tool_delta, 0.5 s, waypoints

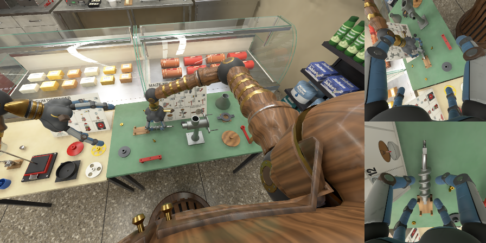R -180 830 544, -7 100 -1, -64 -5 -77, 78, tips 0 -49 179, 49 0 179, 0 49 179, -49 0 179. L -379 510 347, 55 78 30, 40 7 -91, 195, tips 0 110 179, 110 0 179, 0 -110 179, -110 0 179. Base. Camera 899, 0 83 56, 100 0 0

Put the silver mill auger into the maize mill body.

R501497540500499499501t500500500i500500500m500500500r500500500 L500500500500500500500 B500500500
